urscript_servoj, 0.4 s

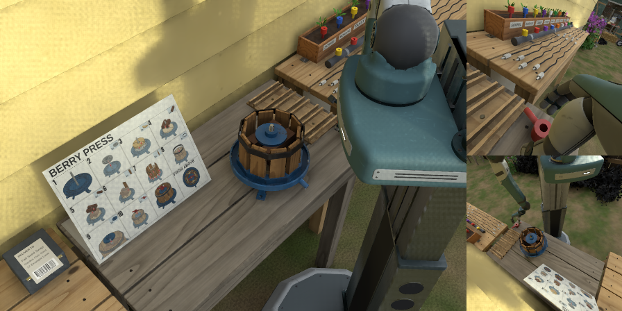R joints 98 92 105 -60 34, 33 -413 76, 31 -22 -93, -56 -83 1, 60, tips 15 10 125, 21 84 125, 4 84 126. Torso joints 986. Base. Camera 323 768 1153, 4 -68 -73, -100 -5 -1
servoj([1.7104, 1.6030, 1.8376, -1.0432, 0.5886])
rq_move(97)
set_thumb([0.015, 0.010, 0.125])
set_index([0.021, 0.084, 0.125])
set_middle([0.004, 0.084, 0.126])
set_torso([0.986])
set_base([0.000, 0.000, 0.0000])

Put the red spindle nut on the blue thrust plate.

servoj([1.7694, 1.6771, 1.7084, -1.0014, 0.6558])
set_middle([0.004, 0.085, 0.126])
set_base([0.000, 0.000, 0.0004])
